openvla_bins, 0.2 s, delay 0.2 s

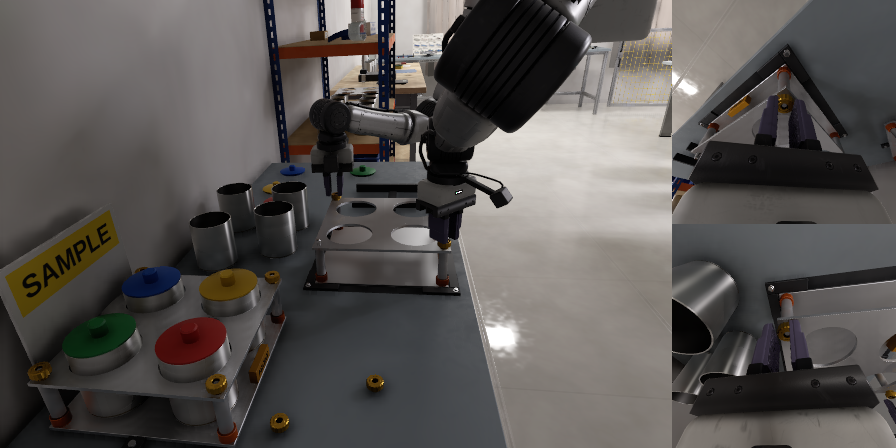R -4 -84 1034, 6 91 42, 100 -2 -10, 16. L 197 15 784, 5 90 43, -84 27 -47, 17. Base. Camera 471, -5 -90 -42

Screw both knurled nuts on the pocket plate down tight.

128 128 128 128 128 128 43 129 128 127 128 128 128 46 128 128 128
